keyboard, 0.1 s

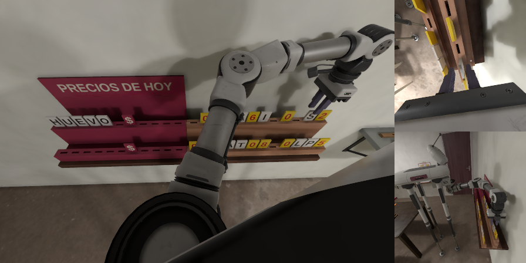R 439 384 409, 0 100 -1, -2 1 100, 26. Base. Head -23 52. Camera 1428, 0 79 61, 100 0 0

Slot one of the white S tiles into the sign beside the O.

> d2 f8
